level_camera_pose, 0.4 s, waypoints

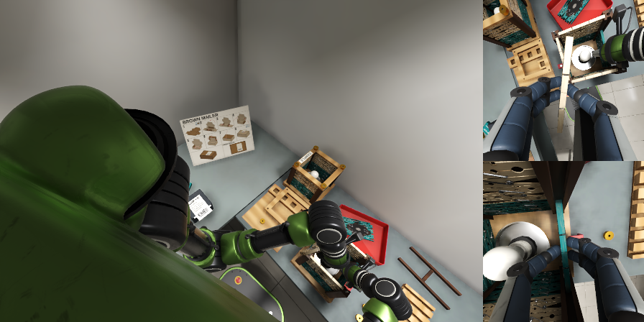R 414 882 74, 22 97 8, 65 -9 -75, 7, tips 0 -12 145, 12 12 147, -12 12 147. L 262 662 138, 22 94 27, 34 19 -92, 2, tips 0 10 145, 12 -9 145, -12 -9 145. Base. Camera 993, 0 82 58, 100 0 0
R604720269522597508565491425007t500500500i500500500m500500500 L566665284522594527534519408002t500500500i500500500m500500500 B500500500

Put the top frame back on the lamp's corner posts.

R604692267522597508564492424019t500493501i500505500m500506500 L566666284522594527534519408000t500468481i500531479m500530480
